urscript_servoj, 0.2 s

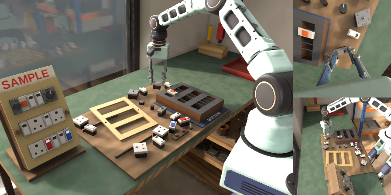R joints 40 57 21 64 -20 63 -129, 587 -309 72, 0 0 -100, 94 35 0, 43. Torso joints 385. Base. Camera -5 668 611, 48 -73 -49, -83 -56 2
servoj([0.6988, 0.9864, 0.3736, 1.1145, -0.3492, 1.1026, -2.2523])
rq_move(176)
set_torso([0.385])
set_base([0.000, 0.000, 0.0000])

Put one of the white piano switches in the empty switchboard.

servoj([0.7037, 0.9364, 0.3819, 1.1088, -0.3346, 1.1578, -2.2517])
rq_move(190)
